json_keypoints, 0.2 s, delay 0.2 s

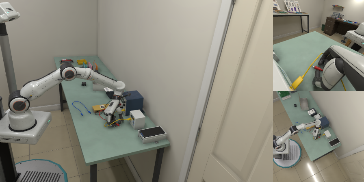R 687 142 -1, 35 -24 -91, -68 -73 -7, 10, tips 24 44 155, 25 89 156, 9 62 106, -14 57 94, -30 55 84. Base. Camera 762 -1201 962, 3 90 -44, 100 1 9
{"arm": {"points": [644.6, 170.9, 107.8, 696.8, 153.4, 0.1, 676.3, 131.2, -2.0], "thumb": [24.5, 43.9, 154.6], "index": [24.7, 89.3, 156.0], "middle": [8.9, 61.6, 105.5], "ring": [-14.4, 57.3, 94.0], "little": [-30.0, 55.3, 84.3]}, "base": [0.0, 0.0, 0.000]}

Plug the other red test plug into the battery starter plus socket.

{"arm": {"points": [644.5, 171.0, 106.0, 694.0, 150.7, -2.0, 678.9, 134.3, -3.5], "thumb": [24.5, 48.9, 154.6], "index": [25.8, 83.0, 156.4], "middle": [8.8, 61.8, 105.7], "ring": [-14.5, 57.5, 94.2], "little": [-29.5, 55.3, 84.2]}}
